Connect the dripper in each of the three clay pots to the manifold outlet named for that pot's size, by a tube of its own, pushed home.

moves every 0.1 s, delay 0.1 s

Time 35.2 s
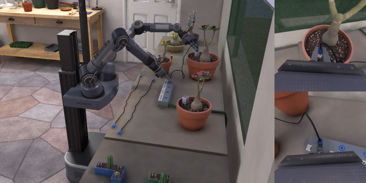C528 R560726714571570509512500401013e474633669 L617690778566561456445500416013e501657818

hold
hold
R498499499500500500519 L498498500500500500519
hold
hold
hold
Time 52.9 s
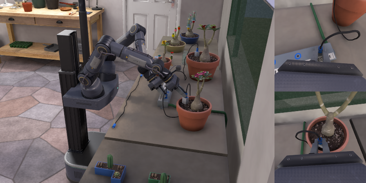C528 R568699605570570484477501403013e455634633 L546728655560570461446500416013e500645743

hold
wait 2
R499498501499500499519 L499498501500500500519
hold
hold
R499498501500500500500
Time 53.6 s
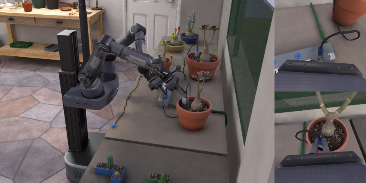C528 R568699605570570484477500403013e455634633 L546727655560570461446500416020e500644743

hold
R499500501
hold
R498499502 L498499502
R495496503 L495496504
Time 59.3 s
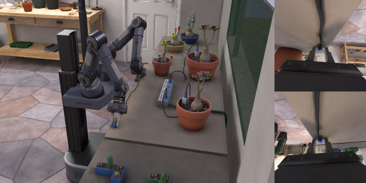C528 R466740588483570431597500477030e443628634 L508739764518567572403500525030e503639770

hold
hold
hold
hold
hold
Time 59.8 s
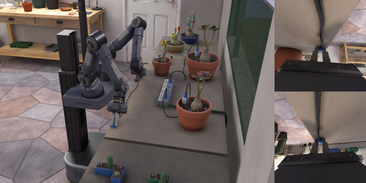C528 R466740589483570431597500477013e443628634 L508740764519567572403500525013e503639770

R500501500 L500501501
R500498500 L501498501
R500489500 L501489501
R501478501500500498500 L500478501499499499500
R507469506501502496500 L500469502497497498500
R515466510503505493500 L503466503495495497500
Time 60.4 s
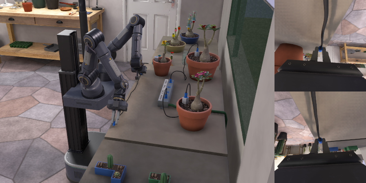C528 R467734589484571432597499476013e439625636 L508734764518568571403501524013e499636773

R525465514504508490500 L506466505492492496500
R531466518506509487500 L507466506490490495500
R532470520507510486500 L508469507489490494500
R532474520508510485500 L508473508488489494500
R532481521509510485500 L507480508487489494500
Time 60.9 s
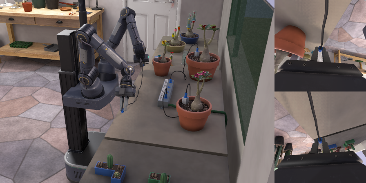C528 R481717597490580441590482461013e428620642 L512717767514578561401512507013e482625787

R530487522509509486500 L507486508488490494500
R531490523510509486500 L506490507488490495500
R530492525510509486500 L505491506487490495500
R530493527511509485500 L505491505486489495500
R529494528511509486500 L504491503487490495500
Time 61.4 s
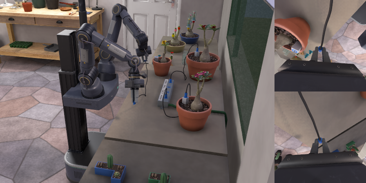C528 R498711609503590457576469442013e427620643 L515710770512589544403521485013e466620797

R530494530511508486500 L503491502487490495500
R531495532510508485500 L503491501487490494500
R530495535511509485500 L504490501486490494500
R529496537511509486500 L505490500486490494500
R529497538511508486500 L507489499485490494500
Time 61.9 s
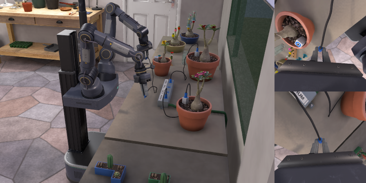C528 R514709625521594472557465425013e430620643 L518705771515596524410523462013e453619801

R530498541511508486500 L509489499484491493500
R527498542511507487500 L511489499484492493500
R525499543510507487500 L513488499484492492500
R525500544511507487500 L513487499484491492500
R525501544511506488500 L511487500484491492500
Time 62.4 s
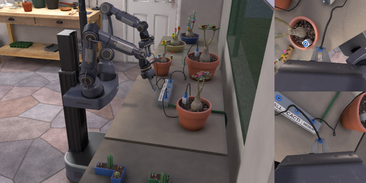C528 R529708647541590485537469412013e435620644 L524700771525597500421520442013e442618801

R525501544511506489500 L510487500484491491500
R525500542511506489500 L509487501484492491500
R525500541512506488500 L508486501485492491500
R526500539512505489500 L508485502485492492500
R527501538512505489500 L508484502484492491500
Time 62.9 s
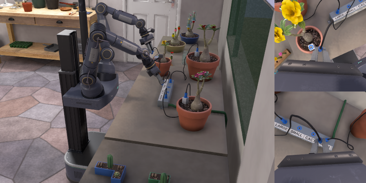C528 R542709669557582498522482404013e443621649 L529693771541589478434513426013e433618801

R527500535512505490500e522504516 L508484503484492491500
R524500531511504491500 L506485503486493492500
R520500525510503492500 L504487502489494494500
R513500517507502495500 L502491502493496496500
R506499508503502497500 L501495501496498497500
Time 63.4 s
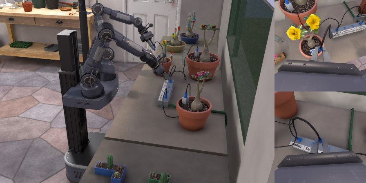C528 R555709685569571508513498401013e454622658 L533686772555575464445501417013e426620801

R502499503501501499500
hold
R499499499
hold
hold
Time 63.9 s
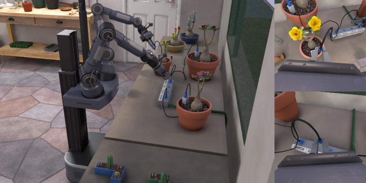C528 R557709687570570508512500401013e455622661 L533685773557573463445500416013e425620801

hold
R498499499 L498499499
R498499498 L498499498
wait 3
R498502502 L500502502
R497506505 L501505505
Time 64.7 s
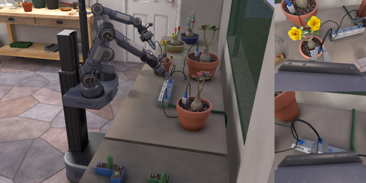C528 R556709686570570508512500401013e455622660 L533685772557573463445500416013e425620801

R495515511501500499500 L503513511499500500500
R494522516 L505520515
R494525516 L505523515
R494522512e504508573 L504521511
R496513506e501509552 L502515506
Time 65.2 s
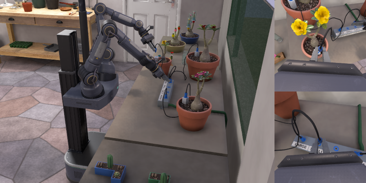C528 R554718692571570509512501401013e457622680 L536693778557573462445499416013e430619802

R498506501e501506526 L500508503
R499503499e501503509
Re501501502
hold
hold
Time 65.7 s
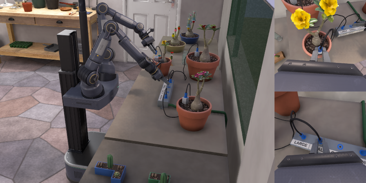C528 R554722694571570509512501401013e458625694 L536697780557573463445500416013e433619802

R499502499 L500503498
R500505499 L500507498501500500500
R500506499 L500508498
R500504500499500499500 L500505498
R500504500 L500503498
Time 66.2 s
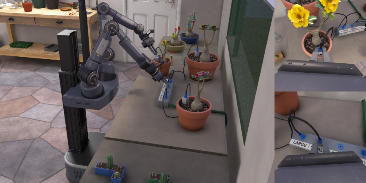C528 R554724694571570509512501401013e459626697 L537700779557574463445500416013e435619802

R500503500 L499503499
R501502499 L500502498
R502501499 L501502497
R503502499 L502502497
R504502500 L503503497
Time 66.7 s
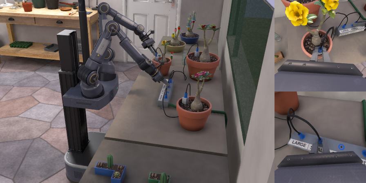C528 R554725694572569508512499401013e460628700 L537701779557573463446500416013e436619802

R502503500
R499503499 L500503499
R498504499 L499505499
R497506499 L498506500
R497507499 L498507500
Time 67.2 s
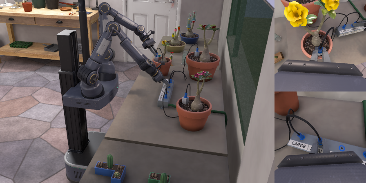C528 R555726694572569509512500401013e461629702 L538701779558573463445500416013e437619802

R497507499 L498507500
hold
hold
hold
R499511499500500503500 L499511499501500503500
R499516499500500504500 L499516499502500503500
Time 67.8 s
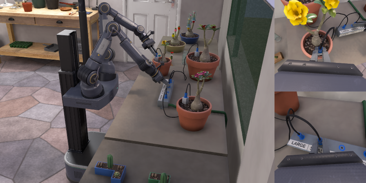C528 R555726694573568509512500401013e460630704 L538702779558572463445501416013e437619802

R499519499499500505500 L499522499503500504500
R499523499 L500529499503500506500
R499524499499500506500 L500527499
R500522499 L499528499
L499528499503501507500
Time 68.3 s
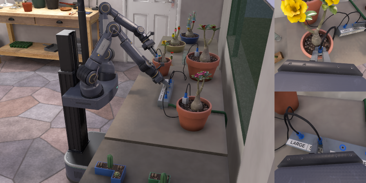C528 R555728694572569509512500401013e463631703 L538703779559572463446501416013e439618802

R499521499 L499527499
R499516499499501504500 L499521499503500506500
R499510499499501503500 L499514499502500505500
R499506499 L498507499501500504500
R498502499499500502500 L498502499501500503500
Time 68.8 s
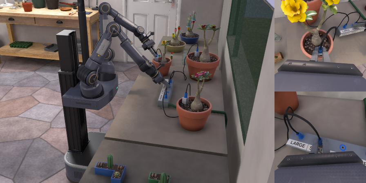C528 R555728694572569509512501401013e462630702 L538703779559572463446501416013e439619802

R498500499499500501500 L498500499
R498499499 L498498499
R498498499500500500500
L498498500500501500500
hold
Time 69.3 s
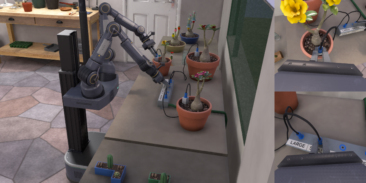C528 R555728694571570508512500401013e461629701 L538703779557574464446500416013e438619802

hold
R498498499500500500519 L498498500500500499519
hold
hold
hold
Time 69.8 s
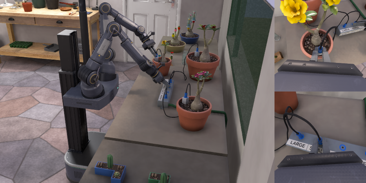C528 R555728694571570509512500401013e461629700 L538703779557574463445500416013e438619802

hold
hold
hold
R498499499 L498498500
R494495499 L495494501
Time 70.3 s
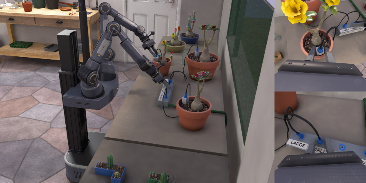C528 R555727694571570508512500401032e461629700 L538703779557573463445500416032e437619802

R486488498 L488487505
R478481497500500499518e476485492 L482481510500500500518
R470479496e468482490 L475477515e465503494
R465480495500500500500e465481487 L471478517
R462482494e463482485 L468481519
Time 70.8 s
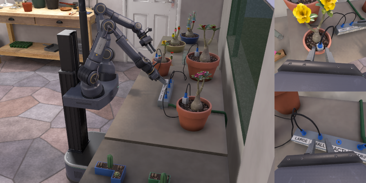C528 R547721693572569508512500401037e452623697 L531696783557573463445500416032e427620801

R464486495e465486487 L470486517
R474492497 L478491513
R485496498 L487495507
R494498499 L495498503
hold
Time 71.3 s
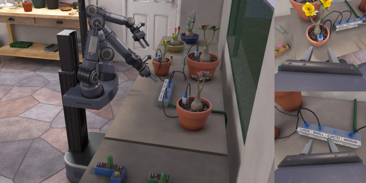C528 R532715691571569509512500401050e437617691 L519689791557573463445500416050e412623798

hold
R500500499
hold
hold
hold
R500500499
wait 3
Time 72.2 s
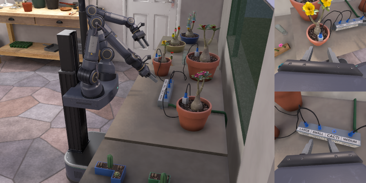C528 R532715691571570508512500401050e437617691 L519689791557573463445500416050e412623798

hold
hold
hold
hold
hold
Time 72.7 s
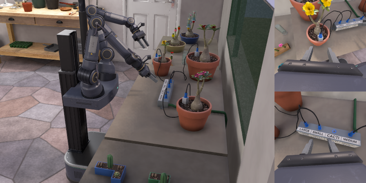C528 R532715691571570508512500401050e437617691 L519689791557573463445500416050e412623798

hold
hold
hold
hold
hold
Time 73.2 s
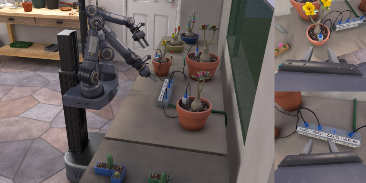C528 R532715691571570508512500401050e437617691 L519689791557573463445500416050e412623798

done
